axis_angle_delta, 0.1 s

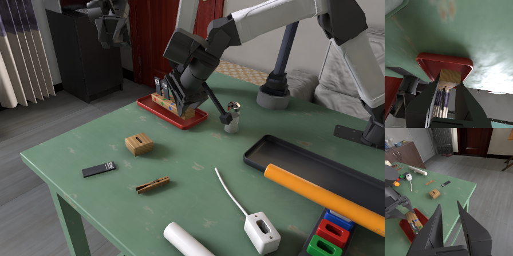R 295 -406 206, 78 45 -44, 50 -87 1, 35. L 260 -174 35, -24 -56 -80, 93 -36 -3, 36. Camera 854 173 429, -74 -40 -55, -50 87 4

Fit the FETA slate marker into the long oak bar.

left position: 0.0 -0.2 -0.7; rotation: -0.96 -0.26 -0.11 0.8; gripper: 2.6
